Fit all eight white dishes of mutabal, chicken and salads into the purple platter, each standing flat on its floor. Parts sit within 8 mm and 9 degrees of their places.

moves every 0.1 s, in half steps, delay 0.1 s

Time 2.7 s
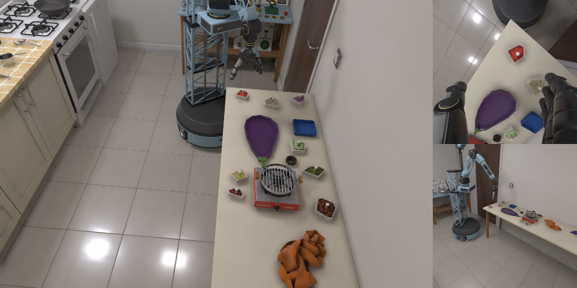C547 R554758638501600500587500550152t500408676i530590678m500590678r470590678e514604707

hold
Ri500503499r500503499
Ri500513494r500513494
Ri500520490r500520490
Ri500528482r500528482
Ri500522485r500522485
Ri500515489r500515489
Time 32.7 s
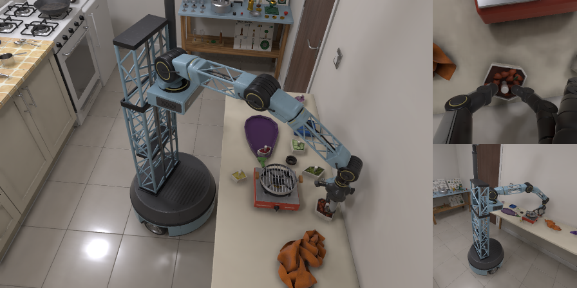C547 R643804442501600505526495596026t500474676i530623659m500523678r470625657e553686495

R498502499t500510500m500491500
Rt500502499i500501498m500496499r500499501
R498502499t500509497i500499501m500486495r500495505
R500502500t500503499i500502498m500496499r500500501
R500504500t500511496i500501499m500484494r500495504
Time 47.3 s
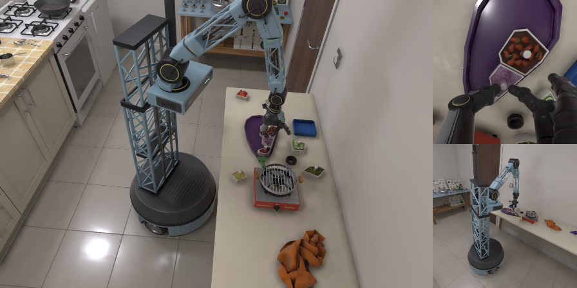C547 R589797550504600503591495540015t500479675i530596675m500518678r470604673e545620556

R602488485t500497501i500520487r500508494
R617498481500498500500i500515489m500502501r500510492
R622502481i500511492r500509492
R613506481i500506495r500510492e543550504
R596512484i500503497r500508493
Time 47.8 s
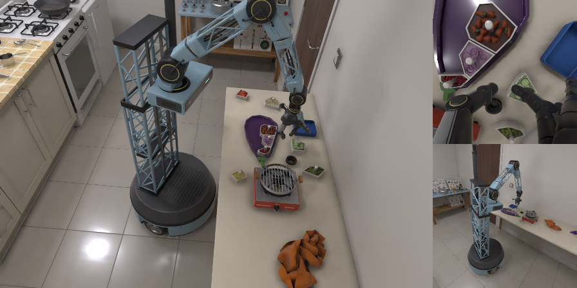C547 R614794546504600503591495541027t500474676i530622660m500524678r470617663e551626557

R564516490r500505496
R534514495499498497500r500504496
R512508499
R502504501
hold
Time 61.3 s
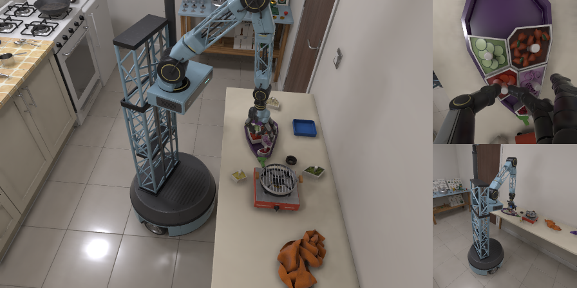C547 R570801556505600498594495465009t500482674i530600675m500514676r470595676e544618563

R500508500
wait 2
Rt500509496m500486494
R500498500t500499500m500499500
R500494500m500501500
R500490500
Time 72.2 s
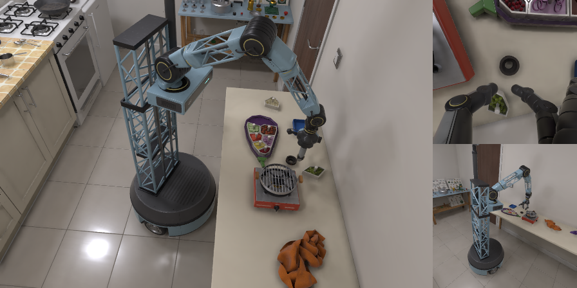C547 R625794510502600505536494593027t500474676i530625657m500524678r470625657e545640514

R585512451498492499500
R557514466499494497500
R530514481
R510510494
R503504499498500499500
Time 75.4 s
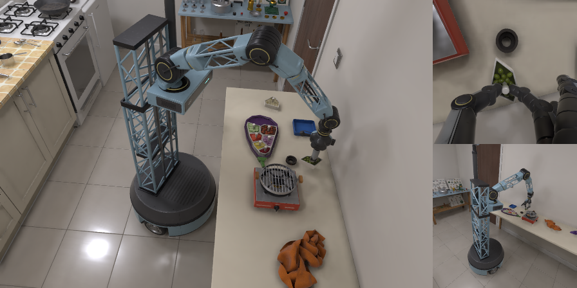C547 R636793510503600504542495591009t500484675i530607670m500516678r470608670e550645517

R435478619502538501500i500492504r500492504
R433480619501538503500
R434480621501538503500
R435480619500538500500i500497501r500496501
R433480619500538500500
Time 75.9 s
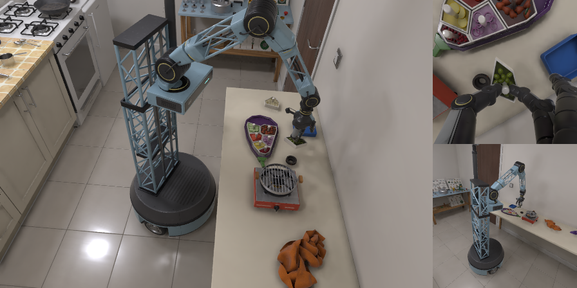C547 R620788540504600504569495572009t500484675i530598675m500516678r470598675e547627538

R432482620501536503500
R435488619501536503500
R437492616502536501500
R439496610500534500500
R442502605499532502500
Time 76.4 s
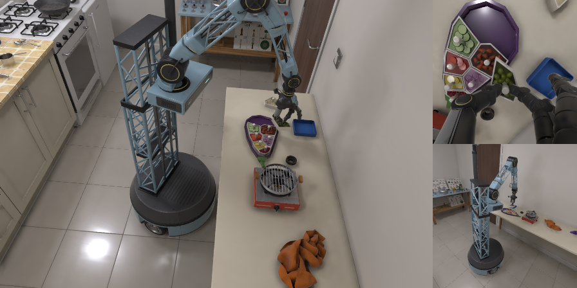C547 R604785570505600502589494545009t500484675i530596676m500516678r470595676e541615563

R452516590501526503500
R463530569502520501500
R479536537500512500500
R490534515
R498522504
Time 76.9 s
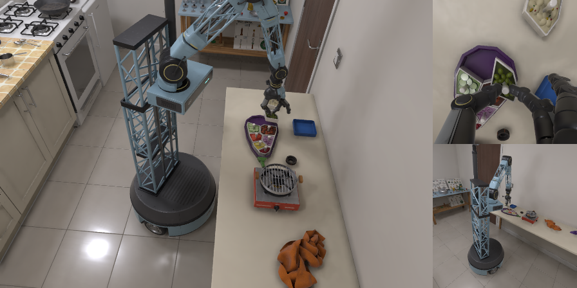C547 R593791591505600501597495525009t500484675i530596676m500516678r470595676e542616583

hold
hold
hold
hold
R500502500501502498500
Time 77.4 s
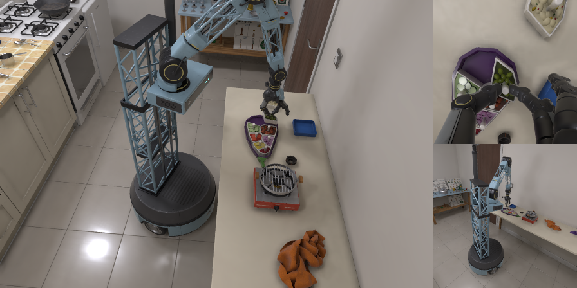C547 R593793591505600501597495525009t500484675i530596676m500516678r470595676e543617583

R500508500
R500520500
R502528501
R500532500
R500530500
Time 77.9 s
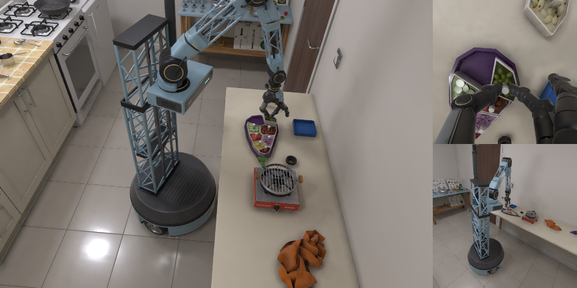C547 R593797591506600501597494524009t500484675i530596676m500516678r470595676e547621584

R500524500
R500518500
R500510500
hold
hold
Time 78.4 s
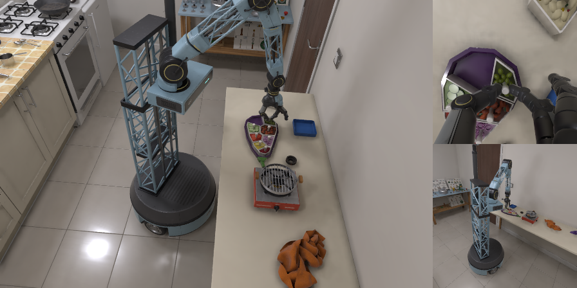C547 R593802591506600501597494524009t500484675i530596676m500516678r470595676e550624584

Rt500512496m500481492
R500498500t500504499m500493498
R500494500t500499500m500501500
R500492500
R500482500t500499499
R502472505500502500500m500500499
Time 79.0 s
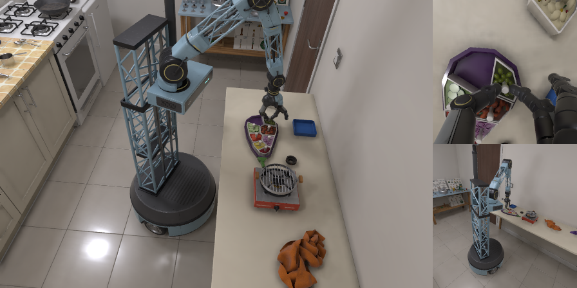C547 R593801591506600501597494524013t500481676i530596676m500518678r470595676e549624584

R506462528500506500500t500497500i500502499m500503500r500502499
R512464556500512500500t500493500i500511494m500506500r500511495
R524474591500518500500i500519489r500516491
R530490614499524502500i500520488m500504500r500521488
R535500630499526502500i500518488r500519487
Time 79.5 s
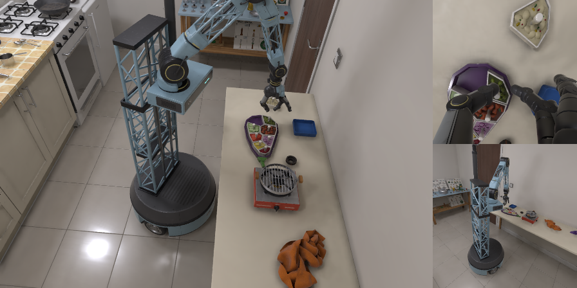C547 R596794604506600501599494514024t500476675i530608669m500523678r470606670e544619591

R535502634500526500500i500511491r500514490
R532504626500526500500i500507494r500508493
R528510613500522500500
R522516581501516498500i500505496r500502498
R513516545501508498500
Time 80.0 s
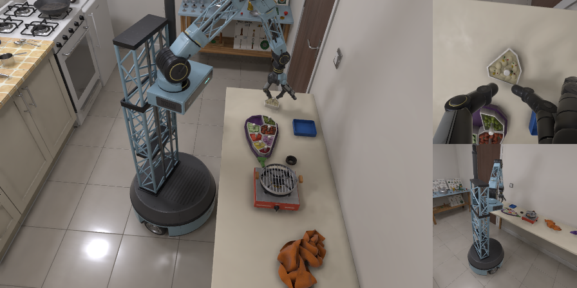C547 R605795635505600499600495492026t500474675i530620661m500524678r470623658e542627616

R503510515501504498500
hold
R500500500
hold
hold
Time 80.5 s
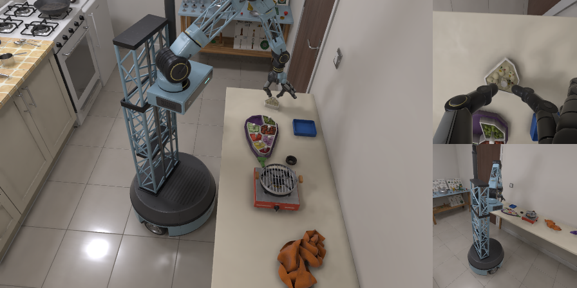C547 R606797639506600499599494490026t500474675i530625657m500524678r470624657e542630621

hold
R498514499
R497528501
R497534501
R497526501
R498512499
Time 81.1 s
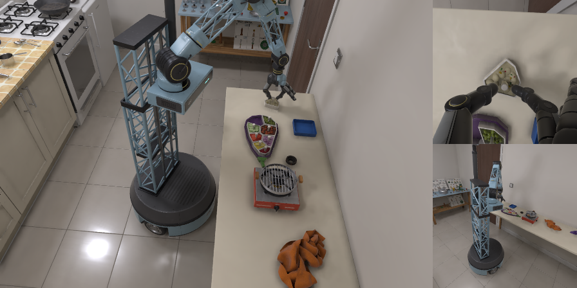C547 R606802639505600499599494490026t500474675i530625657m500524678r470624657e545634622

R500504500
hold
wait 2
Rt500503500m500497500
R500502500501500503500t500506500m500493500
Rt500509500m500490500
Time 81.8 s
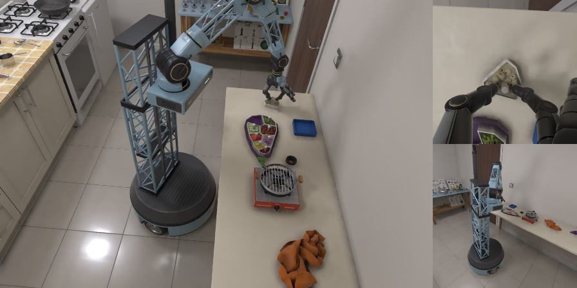C547 R605803639506600499599494490024t500475675i530625657m500523678r470624657e545634622

R501504498t500502500i500499501m500496499r500500501
Rt500509497i500496504m500486494r500495504
R498502499t500515493i500493506m500476488r500493506
R498502499t500520491i500492507m500470485r500490508
Ri500490508r500493505
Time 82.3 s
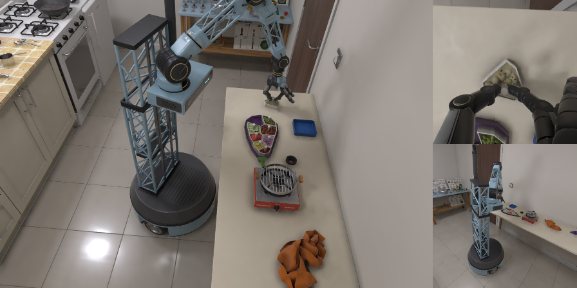C547 R606804639504600500599496490010t500482674i530620662m500515676r470616664e546635622

R500490500i500492506r500496503
R498476499500498500500i500493505r500498501
R496456494500492500500
R490444484500482500500i500497502r500501499
R481446468501462498500i500497502r500503498
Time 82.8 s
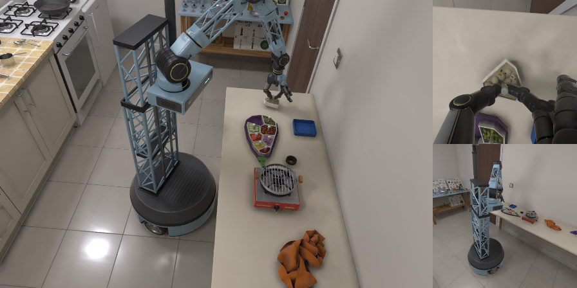C547 R605797638505600500600495496009t500482674i530609669m500514676r470604673e543629619

R471458451500444500500
R463470441500430500500
R460476437499424502500
R460478437501424503500
R460476437501424503500
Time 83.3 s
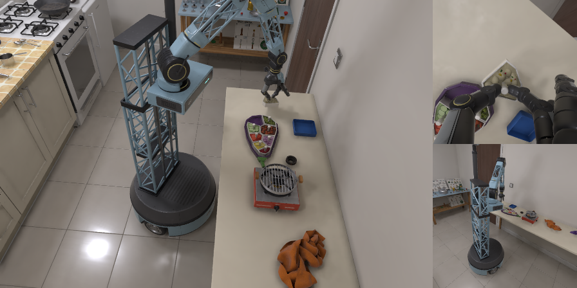C547 R597790626505600502588495547009t500482674i530607671m500514676r470605672e541620604

R461476435502424501500
R460478437500422500500
R460482437499422502500e487480419
R460484437499424502500e487484419
R460490437501424503500e491488417
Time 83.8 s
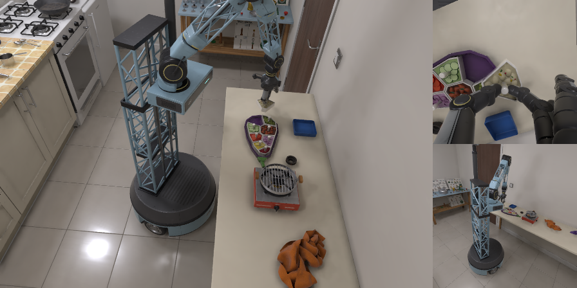C547 R586785609502600505532495595009t500482674i530607671m500514676r470605672e538613578

R461494435502424501500e493492418
R462500438501426503500e494498423
R464504443499430502500e497502431
R471518456500444500500
R480534469500462500500
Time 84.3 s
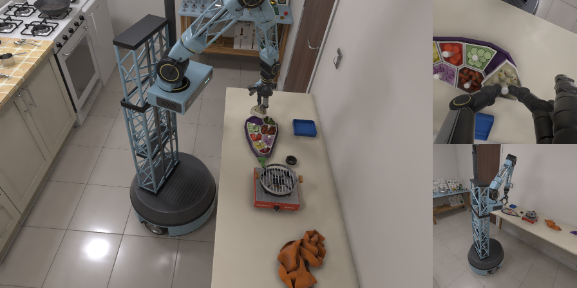C547 R577785595498600505475495597009t500482674i530607671m500514676r470605672e537612562

R489538486499482502500
R496530495499494502500
R498514499
R498504499
hold
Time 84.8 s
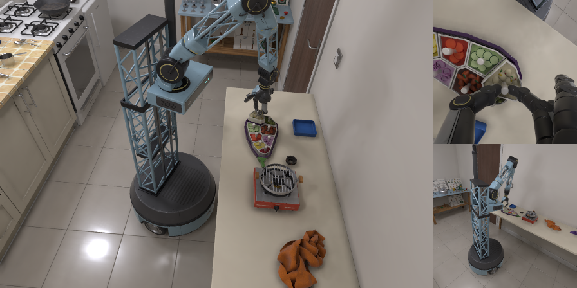C547 R575792592497600505463494593009t500482674i530607671m500514676r470605672e542616559

hold
R500502504499500497500
R499508506499502497500
R499520506
R499528502
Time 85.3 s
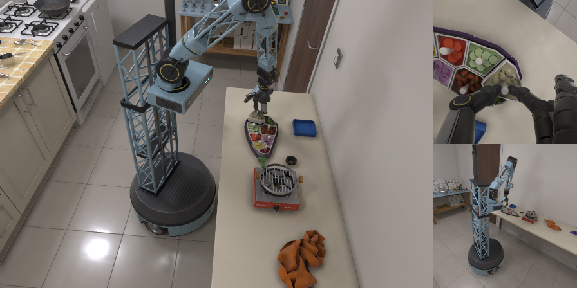C547 R575794593498600505464495593009t500482674i530607671m500514676r470605672e543616562

R500534500
R500532500
R500526500
R501518498
hold
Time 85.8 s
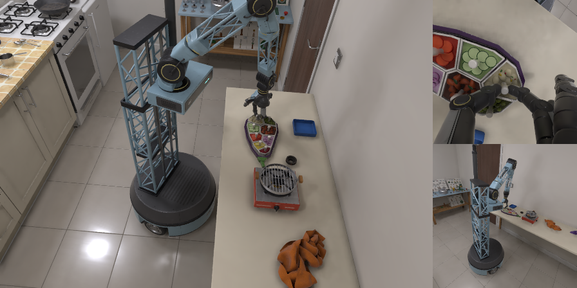C547 R575802593498600505464495593009t500482674i530607671m500514676r470605672e548622566

R500502500
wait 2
Rt500514494m500479490r500502499
R500498500t500505498m500492497r500501500
R500494500t500499500m500500501
R500492500m500501500
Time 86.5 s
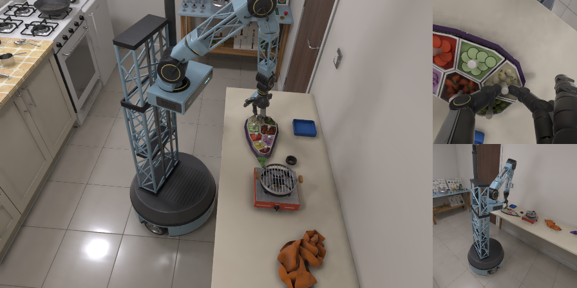C547 R575802593499600505464495593010t500482675i530607671m500515677r470606672e549623567

R500484500t500499500
R498472499m500500499
R498448499t500497500i500501499m500503500r500502499
R498426499t500496500i500502499m500505500r500503498
R500408500t500495501i500510493m500506501r500509494
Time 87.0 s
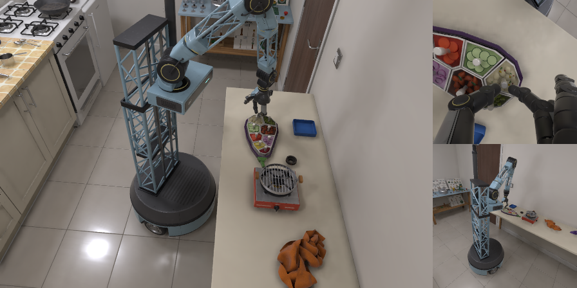C547 R575794593499600504464495593015t500479675i530607671m500518677r470605672e545618564

R500404500i500511492r500509494
R500420500t500497501i500512490m500503501r500509494
R498446499i500509492r500507495
R500474500i500509492r500506495
Ri500509492m500501500r500507494
